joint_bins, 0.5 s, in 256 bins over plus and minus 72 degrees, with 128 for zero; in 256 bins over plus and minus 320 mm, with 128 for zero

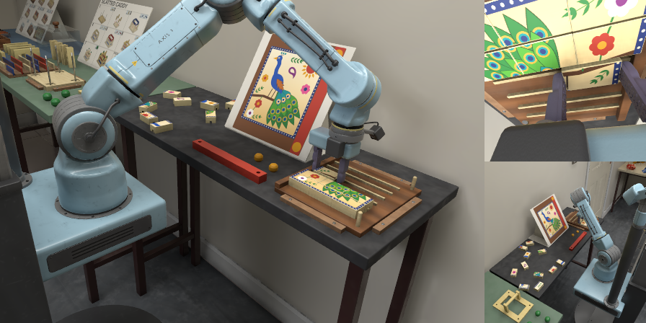R joints 15 46 -49 95 22 68 83, 436 -388 39, 0 0 -100, 0 100 0, 55. Torso joints 424. Base. Camera -249 -792 443, 63 64 -45, 73 -68 4

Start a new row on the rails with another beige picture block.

129 129 129 128 129 128 127 247 128 128 128 128
